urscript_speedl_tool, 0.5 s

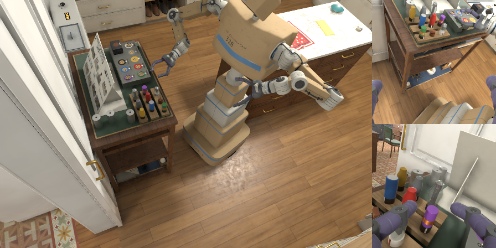R -85 1173 1085, -64 19 -75, -77 -27 58, 42, tips 0 -30 146, 0 29 147. L 352 1021 841, -74 61 28, 8 -33 94, 126, tips 0 75 146, 0 -74 147. Base. Camera 2224, 7 85 52, 100 -8 0

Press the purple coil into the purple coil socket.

speedl(in_tool([-0.031, -0.015, 0.053, -0.22, -0.52, 0.39]), a=5) # right
rq_move(170) # right
set_thumb([0.000, 0.000, 0.000]) # right
set_index([0.000, 0.000, 0.000]) # right
speedl(in_tool([0.000, -0.001, 0.000, 0.00, 0.00, 0.00]), a=5) # left
rq_move(0) # left
set_thumb([0.000, 0.000, 0.000]) # left
set_index([0.000, 0.000, 0.000]) # left
set_base([0.000, 0.000, 0.000])
